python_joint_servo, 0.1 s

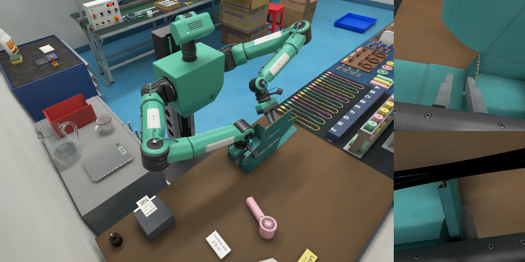R joints 99 33 -102 113 -86 81 -102, 511 -102 35, 1 0 -100, 1 -100 0, 9. L joints 121 43 -120 139 54 -69 107, 510 146 116, 67 -8 -74, -1 -99 10, 22. Torso joints 514. Base. Camera 912 -649 931, -55 42 -72, 65 76 -5
right.servo_j([1.727, 0.583, -1.778, 1.967, -1.509, 1.412, -1.787])
right.gripper.move(0.009)
left.servo_j([2.111, 0.749, -2.086, 2.422, 0.943, -1.198, 1.870])
left.gripper.move(0.022)
torso.move(0.514)
base.move(0.000, 0.000, 0.000)

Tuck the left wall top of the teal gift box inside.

right.servo_j([1.724, 0.581, -1.778, 1.964, -1.509, 1.410, -1.787])
right.gripper.move(0.004)
left.servo_j([2.149, 1.023, -2.116, 2.385, 1.189, -0.996, 1.549])
left.gripper.move(0.017)
torso.move(0.513)
